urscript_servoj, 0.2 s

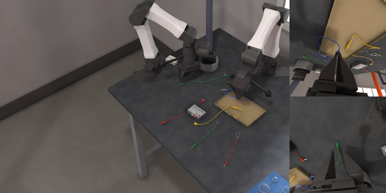R joints 74 -12 133 60 91 -45, 142 -144 45, 2 -2 -100, -88 -47 -1, 26. L joints 32 4 116 58 66 -89, 287 123 49, -20 -35 -91, 86 -52 2, 6. Camera 1558 -123 1343, -70 -11 -70, -6 99 -9
servoj([1.2849, -0.2060, 2.3198, 1.0398, 1.5927, -0.7788]) # right
rq_move(168) # right
servoj([0.5648, 0.0715, 2.0278, 1.0157, 1.1549, -1.5472]) # left
rq_move(235) # left

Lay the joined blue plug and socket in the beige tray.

rq_move(169) # right
servoj([0.5338, 0.0967, 2.0424, 0.9876, 1.1549, -1.5775]) # left
rq_move(255) # left
